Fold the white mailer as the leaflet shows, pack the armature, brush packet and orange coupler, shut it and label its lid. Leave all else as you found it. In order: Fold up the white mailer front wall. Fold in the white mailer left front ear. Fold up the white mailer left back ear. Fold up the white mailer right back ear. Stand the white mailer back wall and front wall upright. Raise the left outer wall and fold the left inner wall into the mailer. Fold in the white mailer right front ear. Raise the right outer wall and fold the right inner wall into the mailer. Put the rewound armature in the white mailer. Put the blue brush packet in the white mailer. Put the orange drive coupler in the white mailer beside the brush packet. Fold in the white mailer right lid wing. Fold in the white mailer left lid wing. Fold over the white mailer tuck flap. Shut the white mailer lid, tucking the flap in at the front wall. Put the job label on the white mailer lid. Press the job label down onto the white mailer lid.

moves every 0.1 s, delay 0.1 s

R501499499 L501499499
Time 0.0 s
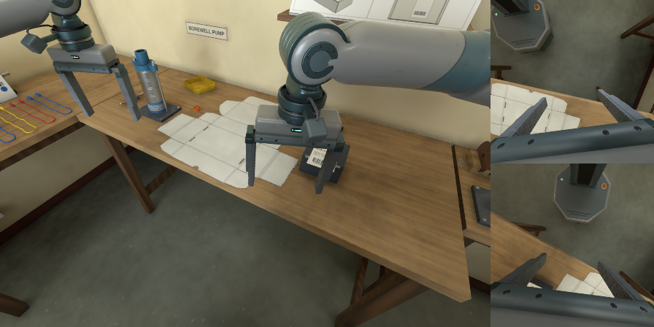C546 R521594324500600500401500515128e605536319 L412586379500600500401500515128e362532311

B501502499
B502509497
B504518495
B506527492
B508535489
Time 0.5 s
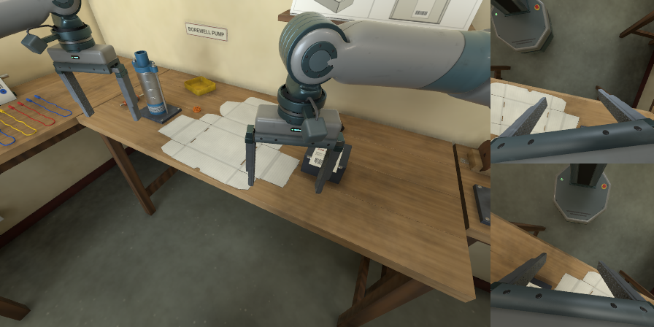C545 R521594324500600500401500515128e605536319 L411586379500600500401500515128e362532310

B510543487
B512550485
B513556483
B515562481
B516566479
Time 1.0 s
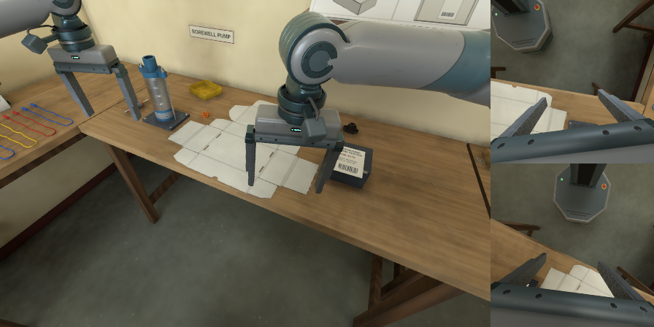C545 R521594324500600500401500515128e607536319 L411586379500600500401500515128e364532309

B517569478
L500499499 B517570478
B517571479
B517570479
B516569479
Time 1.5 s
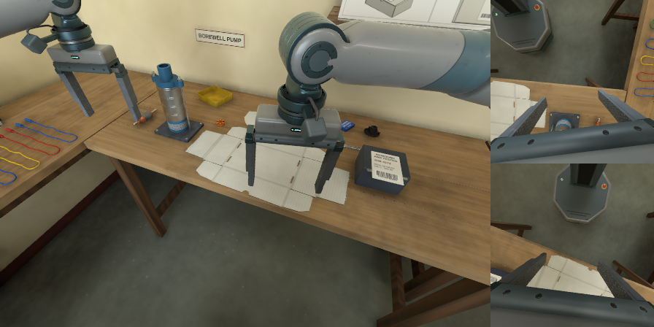C546 R521594324500600500401500515128e608536318 L411586379500600500401500515128e365532308

B516566479
B515562480
B514557482
B512551484
B510545486
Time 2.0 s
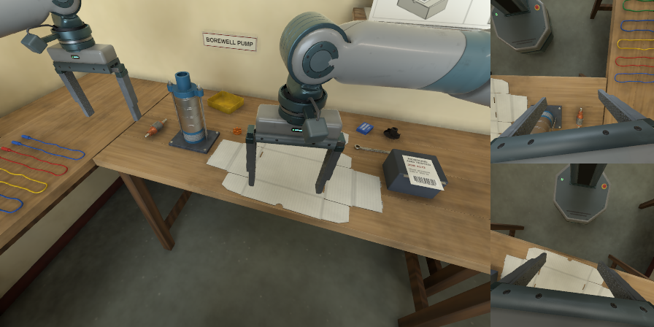C546 R522594324500600500401500515128e608536318 L412586379500600500401500515128e365532309

B508537489
B506529491
B505519494
B503510497
hold
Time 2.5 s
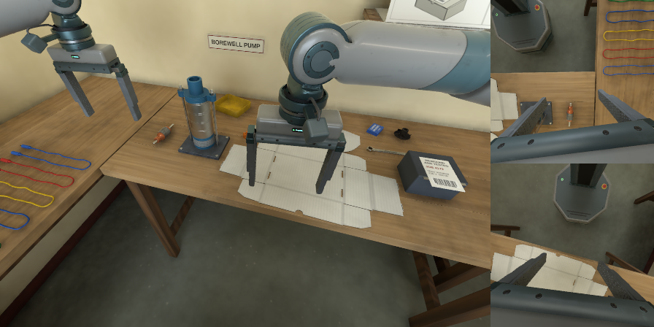C546 R522594323500600500401500515128e607536318 L412586378500600500401500515128e363532310

hold
hold
hold
hold
hold
